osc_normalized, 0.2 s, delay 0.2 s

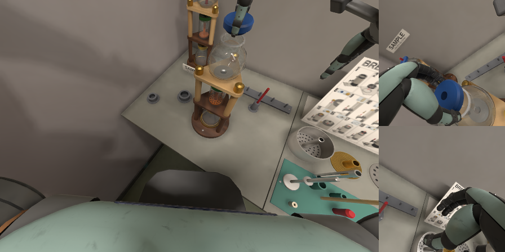R 409 -313 1111, 0 0 -100, 65 -76 0, 45, tips 12 11 104, 20 68 105, 6 68 105. L 432 -72 1192, 1 0 -100, -97 25 -1, 50, tips 12 -8 104, 20 -70 105, 6 -70 105. Base. Head 4 55. Camera 139 2 1322, 43 4 -90, 7 -100 -1

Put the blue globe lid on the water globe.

[0.000, 0.000, 0.000, 0.000, 0.000, 0.000, -0.12, 0.000, 0.000, 0.000, 0.000, 0.000, 0.000, 0.000, 0.000, 0.000, -0.003, 0.001, -0.001, 0.000, 0.000, 0.000, 0.14, 0.000, 0.000, 0.000, 0.000, 0.000, 0.000, 0.000, 0.000, 0.000, 0.000, 0.000, 0.000, 0.000, 0.000]
